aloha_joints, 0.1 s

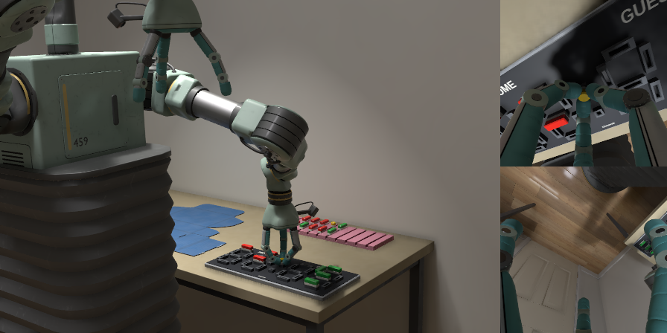R joints 119 22 -78 103 -106 133 129, 380 -71 507, 0 0 -100, 0 100 0, 142, tips 0 -82 147, 71 41 147, -71 41 147. L joints 79 -4 127 124 -35 -78 68, 258 420 34, 0 1 -100, 100 -7 0, 6, tips 0 11 144, 10 -5 144, -9 -5 144. Torso joints 457. Base. Camera 1074 -831 590, -57 79 -21, 81 58 -3
[1.380, -0.074, 2.218, 2.156, -0.611, -1.365, 1.183, 0.04, 0.000, 0.011, 0.144, 0.010, -0.005, 0.144, -0.009, -0.005, 0.144, 2.078, 0.392, -1.357, 1.794, -1.857, 2.317, 2.249, 1.00, 0.000, -0.082, 0.147, 0.071, 0.041, 0.147, -0.071, 0.041, 0.147, 0.457, 0.000, 0.000, 0.000]

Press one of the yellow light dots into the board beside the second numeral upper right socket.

[1.383, -0.069, 2.221, 2.156, -0.619, -1.371, 1.179, 0.32, 0.000, -0.022, 0.117, -0.030, 0.018, 0.101, 0.031, 0.018, 0.100, 2.081, 0.388, -1.360, 1.787, -1.857, 2.319, 2.245, 1.00, 0.000, -0.082, 0.147, 0.071, 0.041, 0.147, -0.071, 0.041, 0.147, 0.456, 0.000, 0.000, 0.000]
